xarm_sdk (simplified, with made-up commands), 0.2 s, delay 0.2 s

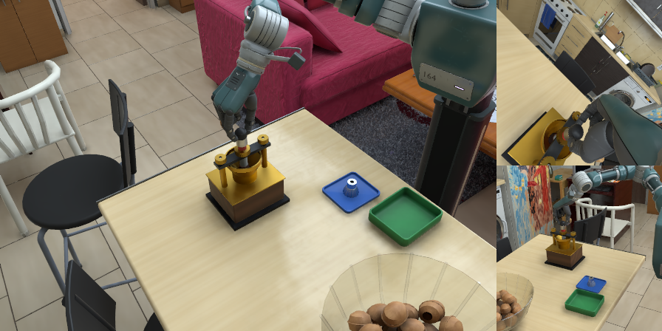R 568 -184 209, -1 -2 -100, 100 4 -1, 10, tips 17 28 124, 16 63 125, 7 44 64, -10 41 57, -21 40 52. Camera 1013 424 796, -45 -59 -67, -76 65 -7
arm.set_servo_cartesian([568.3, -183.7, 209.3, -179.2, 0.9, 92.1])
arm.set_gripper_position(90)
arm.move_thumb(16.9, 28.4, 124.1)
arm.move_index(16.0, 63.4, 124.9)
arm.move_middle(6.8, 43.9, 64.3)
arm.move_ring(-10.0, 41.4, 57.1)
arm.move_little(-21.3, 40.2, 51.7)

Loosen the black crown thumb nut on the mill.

arm.set_servo_cartesian([569.9, -185.0, 207.8, -179.3, -0.1, 133.4])
arm.set_gripper_position(0)
arm.move_thumb(16.4, 44.8, 119.5)
arm.move_index(17.7, 50.3, 120.8)
arm.move_middle(6.8, 44.8, 63.0)
arm.move_ring(-10.1, 42.5, 55.9)
arm.move_little(-21.4, 41.4, 50.5)
